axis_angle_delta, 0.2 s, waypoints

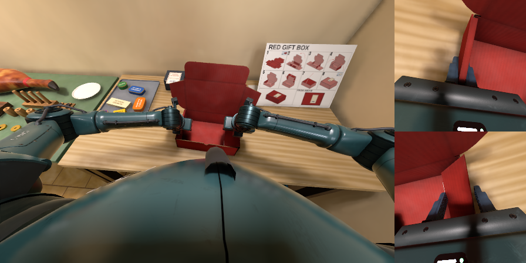R 472 -110 55, 46 -1 -89, -4 -100 0, 57. L 483 126 25, 52 -2 -85, -4 -100 0, 9. Base. Head 7 55. Camera 101 9 532, 58 7 -81, 12 -99 0

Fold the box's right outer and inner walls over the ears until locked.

right position: 0.1 -0.3 -0.5; rotation: -0.87 0.42 -0.27 0.3; gripper: 1.7
left position: 0.2 0.0 -0.2; rotation: 0.14 -0.99 -0.05 0.5; gripper: 0.8
base: 0.0 0.0 0.0
